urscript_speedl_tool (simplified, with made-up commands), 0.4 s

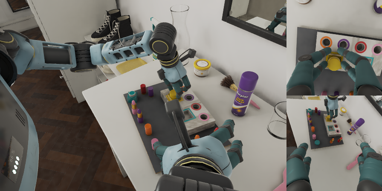R 60 321 199, 17 66 73, 95 -32 6, 112, tips 19 -66 131, 19 66 131, -19 66 131, -19 -66 131. L 75 497 544, 22 97 11, 45 0 -89, 12, tips 19 14 131, 19 -14 131, -19 -23 131, -19 24 131. Camera 572, -7 69 72, 99 10 0

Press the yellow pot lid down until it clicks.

right: speedl(in_tool([0.000, 0.000, 0.000, 0.00, 0.00, 0.00]), a=5)
right: rq_move(0)
right: set_thumb([0.000, 0.000, 0.000])
right: set_index([0.000, 0.000, 0.000])
right: set_middle([0.000, 0.000, 0.000])
right: set_ring([0.000, 0.000, 0.000])
left: speedl(in_tool([0.010, 0.001, -0.031, 0.00, 0.00, 0.00]), a=5)
left: rq_move(174)
left: set_thumb([0.000, 0.000, 0.000])
left: set_index([0.000, 0.001, 0.000])
left: set_middle([0.000, 0.002, 0.000])
left: set_ring([0.000, -0.001, 0.000])
